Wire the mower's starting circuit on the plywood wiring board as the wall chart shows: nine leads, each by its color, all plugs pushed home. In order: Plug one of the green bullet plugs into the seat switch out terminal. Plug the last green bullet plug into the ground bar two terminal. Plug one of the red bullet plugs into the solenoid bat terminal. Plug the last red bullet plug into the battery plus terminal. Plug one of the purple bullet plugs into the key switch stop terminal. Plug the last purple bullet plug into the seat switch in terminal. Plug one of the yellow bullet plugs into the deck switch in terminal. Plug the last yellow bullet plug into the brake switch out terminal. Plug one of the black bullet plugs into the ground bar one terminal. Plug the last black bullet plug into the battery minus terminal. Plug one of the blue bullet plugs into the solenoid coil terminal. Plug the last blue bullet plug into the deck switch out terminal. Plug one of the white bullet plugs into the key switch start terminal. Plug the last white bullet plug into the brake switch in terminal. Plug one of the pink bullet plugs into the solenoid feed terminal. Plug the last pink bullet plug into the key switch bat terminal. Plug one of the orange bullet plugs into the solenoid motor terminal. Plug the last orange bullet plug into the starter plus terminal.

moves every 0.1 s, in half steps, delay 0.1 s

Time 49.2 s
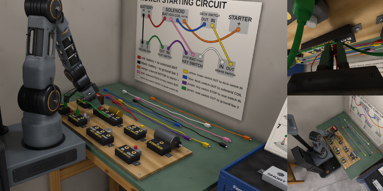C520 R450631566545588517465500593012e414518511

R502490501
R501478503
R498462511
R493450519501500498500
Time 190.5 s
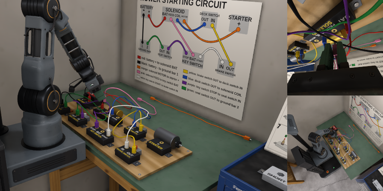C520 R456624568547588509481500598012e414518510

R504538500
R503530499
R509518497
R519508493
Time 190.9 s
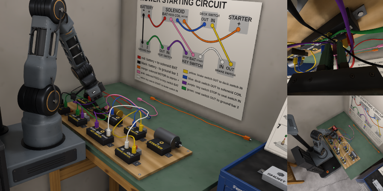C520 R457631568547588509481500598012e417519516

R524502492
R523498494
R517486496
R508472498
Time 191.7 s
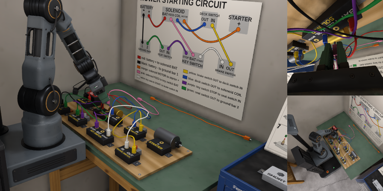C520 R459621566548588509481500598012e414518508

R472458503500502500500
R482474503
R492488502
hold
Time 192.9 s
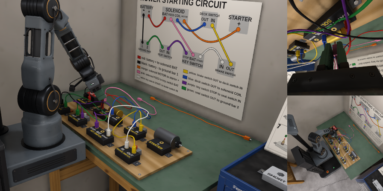C520 R456622568548588508482500598012e413517506

R511542502
R503524499
R500516500
R500512500
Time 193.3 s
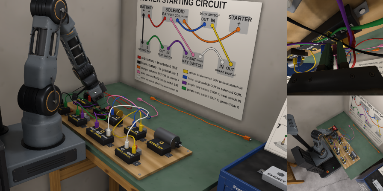C520 R458631568548587509482500598012e417520516

R500512500
R501514498
R500518500
R500520500
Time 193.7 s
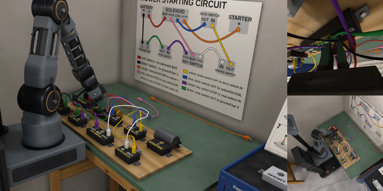C520 R458632568549587509482500598012e417520518

R501522498
R501518498
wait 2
R501512498
R501508498499500502510
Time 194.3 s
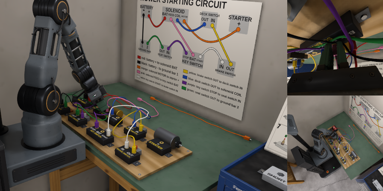C520 R458633568549587509482500598012e418520519

R501508498499500502506
hold
hold
R501508498
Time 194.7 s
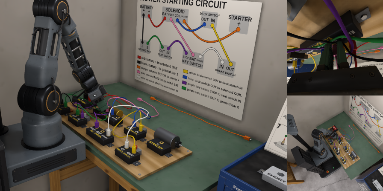C520 R458633568548587509482500598014e418520519

hold
R501506498
R498498496
R495484497
R491460499
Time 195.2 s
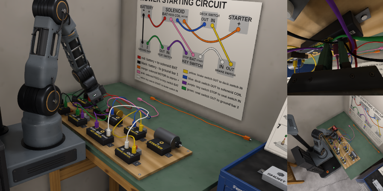C520 R458633568548587509482500598018e418520518

R488438500
R495416504500504504500
R509408513497508512504
R526418526495520530500
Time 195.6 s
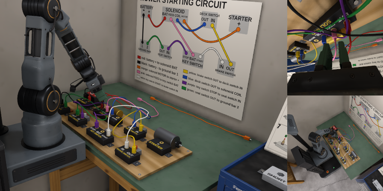C520 R456618568546588508483500599018e413517507

R539434539495530544500
R549450553499534554500
R554462561502534556500
R566476571505536558500
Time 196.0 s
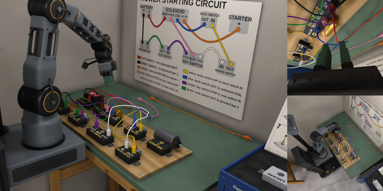C520 R466604579510599499507500600022e421519514

R577492580508536558500
R587506587512534555500
R589512588515534550500
R587516587518534550500
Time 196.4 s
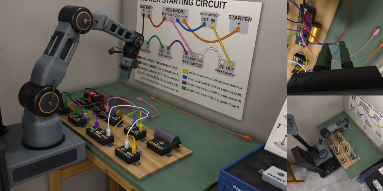C520 R483603597471595510532500595022e443534532

R583516582520534546500
R577520573525536547500
R569524566529536547500
R562530559534536548500
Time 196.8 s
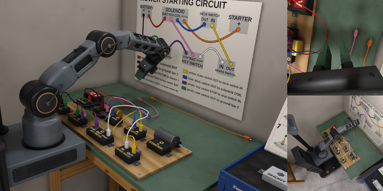C520 R500606613446576535554499584022e463558541

R555540552533536545500
R543566540528530534500
R530590527523522524500
R515594517513514513500
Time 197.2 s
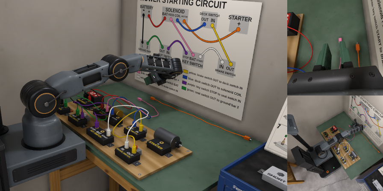C520 R509618621439551560570499572022e472581542

R506584506
R500558500
R500540500
R500518500
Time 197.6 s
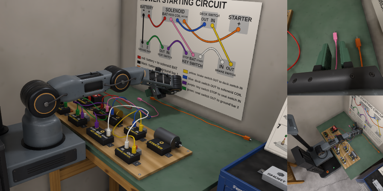C520 R510631622440549563572499570022e473589542

hold
hold
hold
R496504507
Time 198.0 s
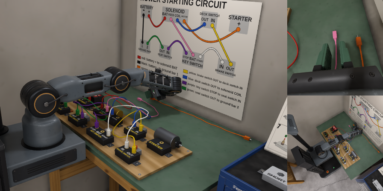C520 R510632622440549563572499569022e473589542

R487506513
R476514523
R467518533499500502500
R461522539
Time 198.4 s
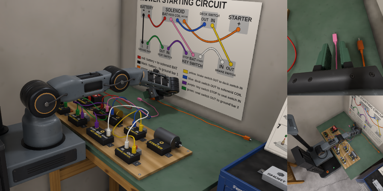C520 R505635626439549563572500569022e471589544

R459524538
R470524528
R482524517
R492522509
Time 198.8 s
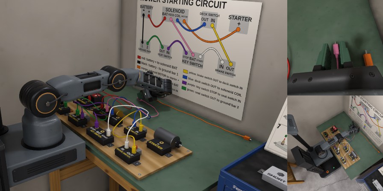C520 R499639632439549563572500569022e469590547

R496518502
hold
hold
R500504500498500499478
hold
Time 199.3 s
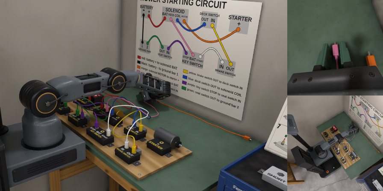C520 R498642633439549563572500569022e468592548

hold
R500504500500500500500
hold
hold
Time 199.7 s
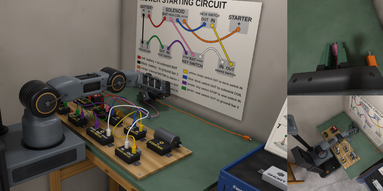C520 R498642633439549563572500569012e468592548

hold
hold
R502494501
R502480501
R502452501
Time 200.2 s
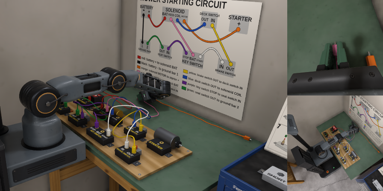C520 R498641633439549563572500569012e468592548

R500426500
R499400497
R499388494497502498500
R494392480489510491500
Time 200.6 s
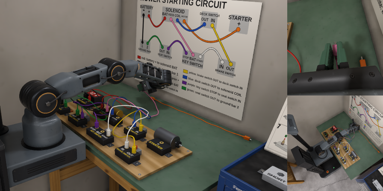C520 R498624633440549563572500569012e467581547

R487414461482520484500
R480442442472528477500
R477464425464534475500
R471478408457538475500
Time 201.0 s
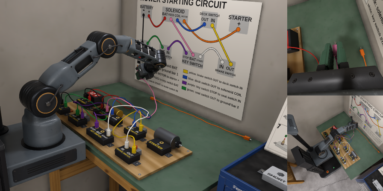C520 R494607622461569561585500553012e455546537

R466482395453540477500
R463484384453540481500
R463488376455536485500
R463492372457532489500
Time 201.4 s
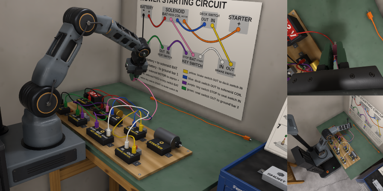C520 R488604601485588546595500530012e441530526

R462492371458532492500
R462492371458532495500
R461492368459532497500
R461494368458534499500
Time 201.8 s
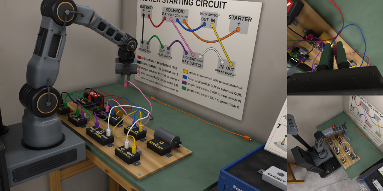C520 R479603573499598520600500507012e426520512

R463498369454536501500
R464508375451538506500
R467516381447542511500
R469524392446542513500
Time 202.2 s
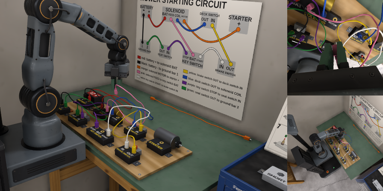C520 R471604544496599484597500477012e416517502

R475526406450540515500
R481526426460532515500
R485528443470526514500
R490526467482516510500
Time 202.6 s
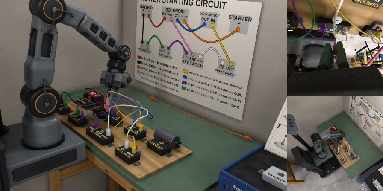C520 R466609527480589460589500454012e421518505

R495524485492506505500
R498514496
R500506500
hold
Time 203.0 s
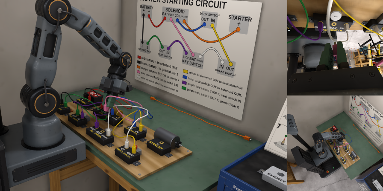C520 R465613525477587457588500452012e423518506

hold
R499514494
R493534488
R490558482
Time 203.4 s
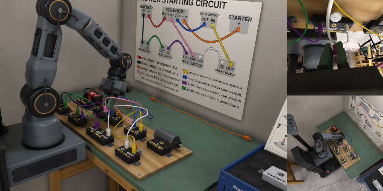C520 R465616524477587457588500452012e424519507

R488572478
R490564482
R493544488
R497526493
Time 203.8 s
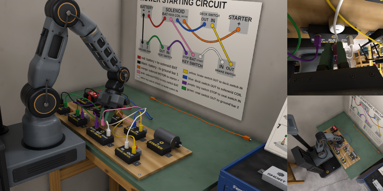C520 R463629521477587457588500452012e430521511

R499516497
R500512500
R500512500
R500514500
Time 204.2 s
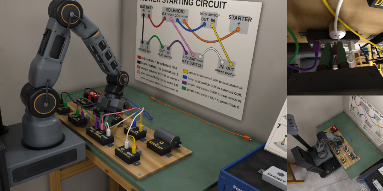C520 R463632520477587457588500452012e432522512

R500514500
R500518500
R498520499
hold
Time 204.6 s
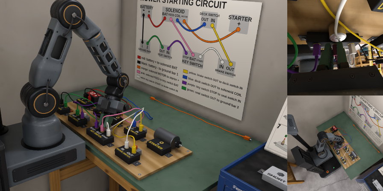C520 R463634520477587456588499452012e433522513

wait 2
R500508500
R500504500502502501510
R500504500502502501506
hold
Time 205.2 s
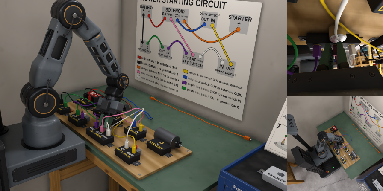C520 R463634520476587457587500451012e434522513

R500504500501500498500
R501500498
R502492501
R504480505
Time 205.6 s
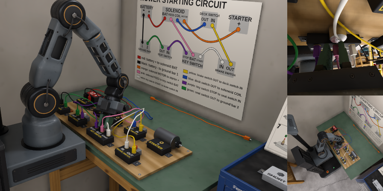C520 R462634520477587457587499451018e433522513

R506456509
R509436513
R511416519506496499500
R518406531513492494513
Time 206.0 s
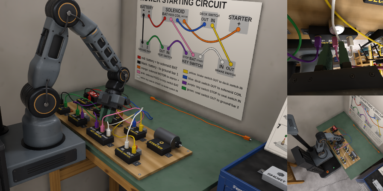C520 R464623522477588458587499451018e426519508

R531416558530482486500
R550434589545474481500
R561450606551470480500
R566460616554470482500
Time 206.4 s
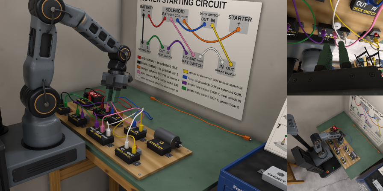C520 R470608534489596474593500462018e418517503

R568476620552472486500
R571492619545476489500
R572504620540478493500
R571510619539480494500
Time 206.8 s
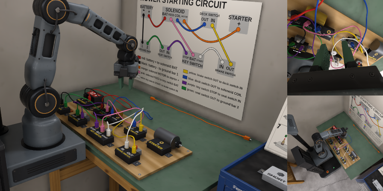C520 R486602562502599512599500484031e426520509

R569512618538480496500
R569510618540480497500
R570512616540480497500
R570514616543480499500
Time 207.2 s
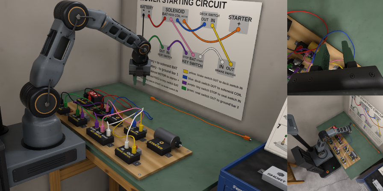C520 R499604583500594535600501497031e437525518

R570518616548476503500
R568522613553474506500
R563530605556472510500
R558542594556472512500
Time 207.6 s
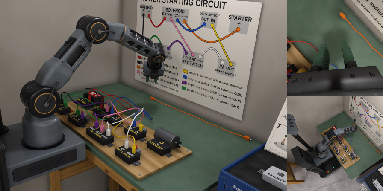C520 R513607608490577563599501514031e454540529

R544566571547476511500
R531588548535484508500
R517592525518492505500
R506584509508498503500
